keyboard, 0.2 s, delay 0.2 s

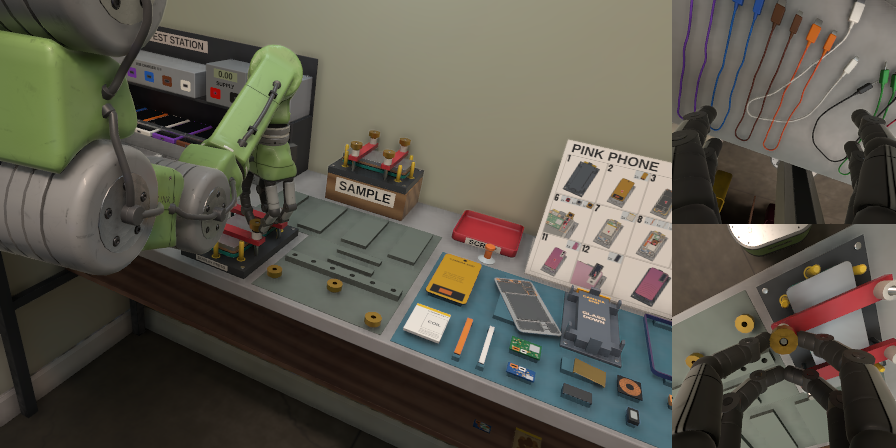R -77 416 780, 0 100 0, -67 0 75, 19, tips 18 -17 146, 18 18 146, -18 6 142, -18 -6 142. L -529 352 1074, 0 100 0, 100 0 -5, 126, tips 18 74 147, 18 -74 147, -18 -74 147, -18 74 147. Base. Camera 498, 5 46 88, 99 -11 0

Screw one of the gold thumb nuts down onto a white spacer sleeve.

R> s8 e24 x15
